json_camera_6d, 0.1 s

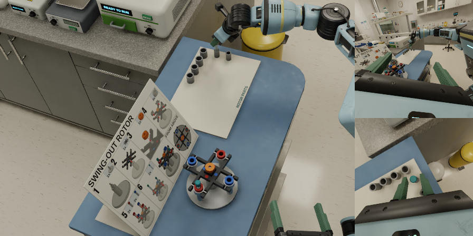R 153 -302 1803, -32 24 92, 64 -65 40, 32. L 289 218 1129, -9 -76 64, 96 10 26, 110. Base. Camera 2296, -11 -58 -81
{"right": {"position": [0.153, -0.302, 1.803], "rotation": [-0.695, -0.717, -0.052, 0.644, -0.654, 0.397], "gripper": 0.032}, "left": {"position": [0.289, 0.218, 1.129], "rotation": [0.262, -0.643, -0.720, 0.961, 0.103, 0.258], "gripper": 0.110}, "base": [0.000, 0.000, 0.000]}

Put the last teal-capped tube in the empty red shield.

{"right": {"position": [0.153, -0.302, 1.803], "rotation": [-0.698, -0.714, -0.054, 0.640, -0.656, 0.400], "gripper": 0.032}, "left": {"position": [0.289, 0.218, 1.130], "rotation": [0.262, -0.643, -0.720, 0.961, 0.103, 0.258], "gripper": 0.110}, "base": [0.000, 0.000, 0.000]}
